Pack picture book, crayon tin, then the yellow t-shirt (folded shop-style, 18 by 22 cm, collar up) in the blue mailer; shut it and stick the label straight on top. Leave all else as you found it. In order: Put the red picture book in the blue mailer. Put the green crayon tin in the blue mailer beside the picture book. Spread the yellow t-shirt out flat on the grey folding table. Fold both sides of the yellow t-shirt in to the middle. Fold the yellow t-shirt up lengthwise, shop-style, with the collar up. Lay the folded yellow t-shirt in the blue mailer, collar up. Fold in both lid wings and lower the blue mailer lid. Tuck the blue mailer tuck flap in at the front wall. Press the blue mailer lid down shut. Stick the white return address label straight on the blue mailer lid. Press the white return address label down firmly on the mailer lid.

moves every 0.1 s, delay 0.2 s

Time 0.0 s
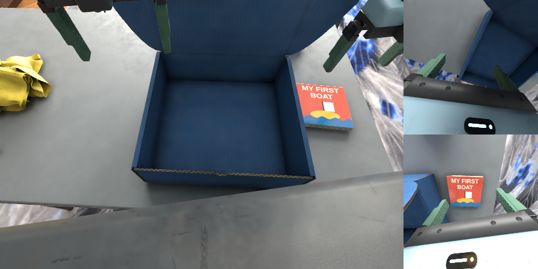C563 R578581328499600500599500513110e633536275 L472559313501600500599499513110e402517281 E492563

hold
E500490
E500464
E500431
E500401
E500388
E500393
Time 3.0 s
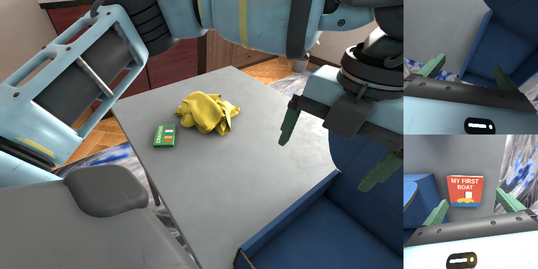C543 R621587224500600501569501428110e610542148 L546564301501600499569499428110e478522338 E546543

hold
E497500
E484500
E459501
E428503
E397504
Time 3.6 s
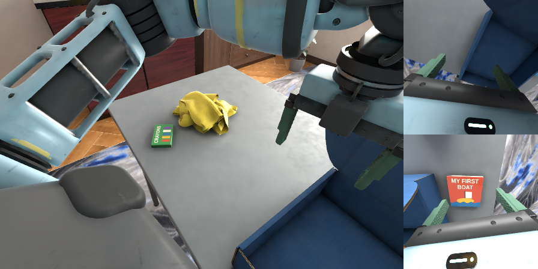C543 R621587228500600501571500430110e613542152 L543564302501600500571499430110e475522337 E544543

E371505
E353505
E344505
E344505
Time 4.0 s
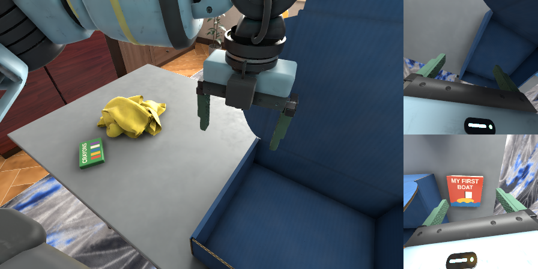C544 R611587281500600500595500467110e636542209 L509564315501600500595499468110e432522317 E518544

E354505
E372504
E398503
E431502
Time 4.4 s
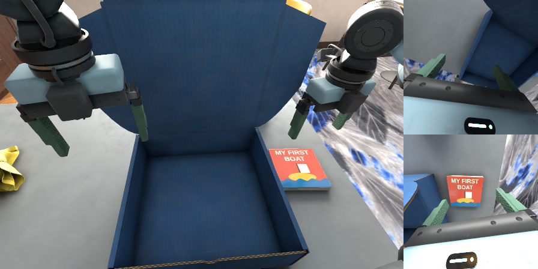C545 R557586340499600500595500532110e622541298 L457564304501600501595499533110e394522258 E480545

hold
hold
hold
hold
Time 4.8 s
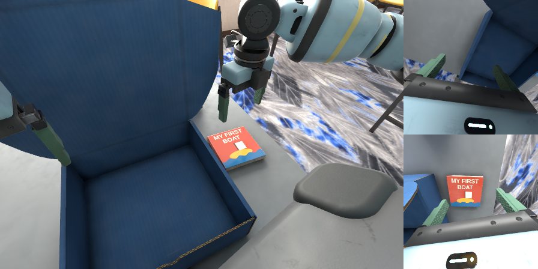C546 R523586352499600500581501559110e597541331 L438563288501600501581499559110e392521226 E463546

hold
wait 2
R499503495500502500489
R498506489500505500467
R497511485500508500500
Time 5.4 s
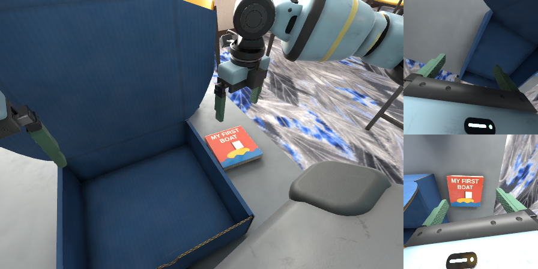C546 R522586352499600500580501559110e596541332 L437563287501600501580499560110e392521225 E463546

R496517483500509500460
R495524483500511500473
R495528484500511500472
R495528488500509500500
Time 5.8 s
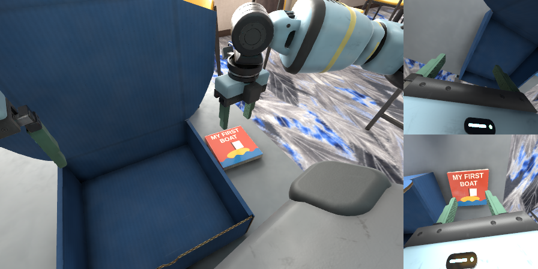C546 R521592346499600500587500549058e597543332 L437563287501600501580499560110e392522225 E463546

R496526492500506500494
R497522495500503500500
R498517497500501500500
R499510499
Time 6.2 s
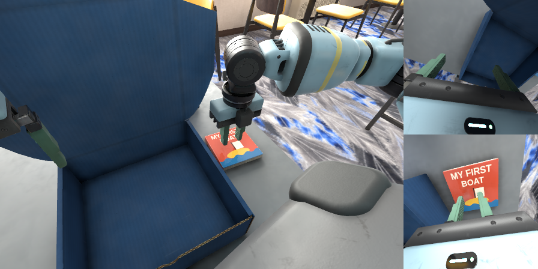C546 R519604341500600500592500538032e596546333 L437563287501600501580499560110e392521225 E463546

hold
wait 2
R500501500
R500502500
R500504500
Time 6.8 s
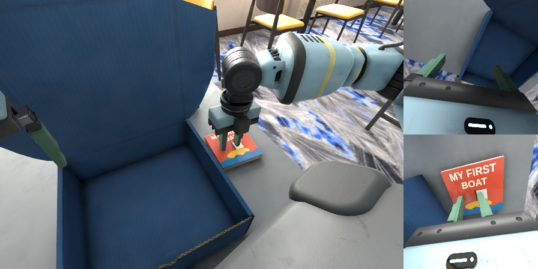C546 R518607340500600500592500538032e595548333 L437563287501600501580499560110e392521225 E463546

R500504500
hold
hold
hold
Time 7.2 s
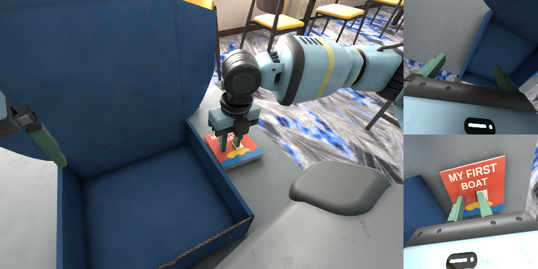C546 R518609340500600500592500538032e595549333 L437563287501600501580499560110e392522225 E463546

R501502501
R503502501
R507502502
R512502504500499499500
R516502505
R518502505500499500500
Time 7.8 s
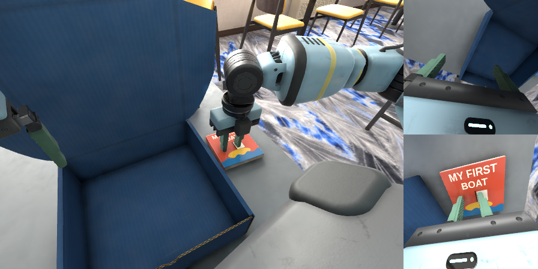C546 R520609341499600500592500538032e596549333 L437563287501600501580499560110e392522225 E463546

R519502505500498500500
R519502505
R520502506500499499500
R520502506500499499500
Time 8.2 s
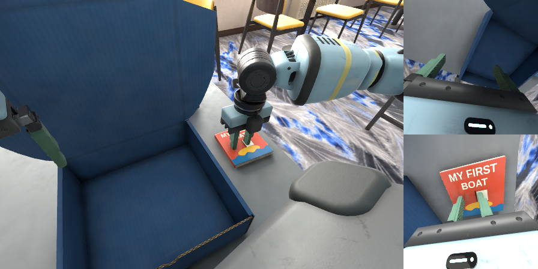C546 R527609343499600500592501540032e603549329 L437563287501600501580499560110e392522225 E463546

R520502506500498500500
R520502506
R520502506500499499500
R518502505500499499500
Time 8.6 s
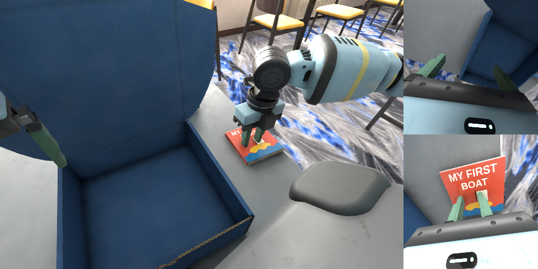C546 R534609345499600500591501542032e609549325 L437563287501600501580499560110e392522225 E463546

R515502504
R512502503500499500500
R509502503
hold
